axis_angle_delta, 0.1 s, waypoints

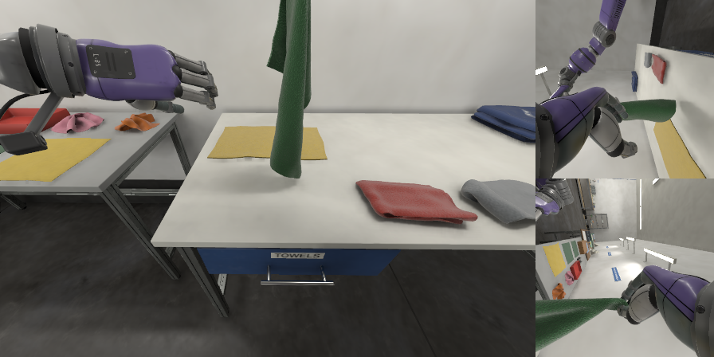R 679 -63 1312, 76 44 -48, -19 85 49, 0, tips 17 43 122, 21 59 125, 4 57 125, -12 53 122. L 531 131 1066, 80 -23 -55, 10 96 -25, 48, tips 15 -15 124, 21 -78 125, 4 -78 125, -13 -79 122. Base. Head 0 40. Camera 209 0 1169, 76 0 -65, 0 -100 0

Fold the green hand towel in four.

right position: 0.0 -0.1 0.0; rotation: -0.65 -0.57 0.49 6.1; gripper: 0.0; thumb: -0.1 1.1 -0.4; index: 0.0 -0.9 -0.4; middle: 0.0 -0.4 -0.2; ring: 0.0 0.0 0.0
left position: 0.3 -1.8 1.4; rotation: 0.11 -0.94 -0.33 9.1; gripper: 4.8; thumb: 0.0 -0.1 0.0; index: 0.0 0.0 0.0; middle: 0.0 0.0 0.0; ring: 0.0 0.0 0.0
base: 0.0 -0.1 0.0
head: 0.3 0.0
